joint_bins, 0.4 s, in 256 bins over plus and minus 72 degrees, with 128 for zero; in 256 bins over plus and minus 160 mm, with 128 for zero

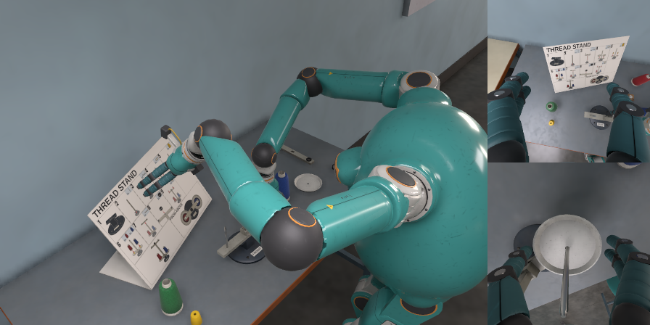R joints 94 29 -94 94 84 -68 -135, 412 11 87, 1 1 -100, -75 -66 -1, 114, tips 0 -66 146, 12 65 147, -12 65 146. L joints 120 96 -94 117 -96 53 -47, 541 296 435, 70 -14 -70, -20 -98 0, 121, tips 0 70 147, 12 -69 148, -12 -69 147. Torso joints 472. Base. Camera -5 949 1088, 36 -71 -61, -91 -42 -5

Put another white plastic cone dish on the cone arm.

130 129 130 130 130 126 128 231 128 128 128 128 128 128 128 128 128 128 128 128 128 128 128 128 255 128 130 128 128 124 127 128 125 127 128 128 128 128
